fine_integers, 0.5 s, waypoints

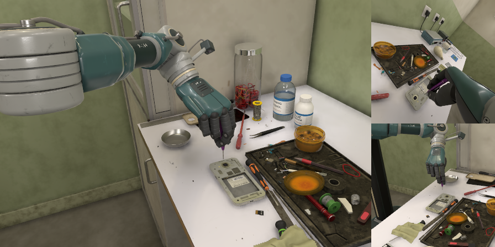R 629 -243 89, 10 -9 -99, 36 -93 12, 0, tips 15 40 124, 25 56 126, 6 50 124, -10 41 61, -21 40 55. Camera 398 -757 447, 26 83 -49, 94 -33 -8
62894,-24331,8915,29784,5644,1208,0,1467,3999,12378,2454,5568,12575,604,5044,12438,-964,4101,6139,-2131,4046,5513

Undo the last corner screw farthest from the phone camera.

65327,-30255,8048,29534,-5743,508,0,1498,4245,12306,2366,5272,12475,610,5044,12433,-969,4109,6128,-2066,4014,5561
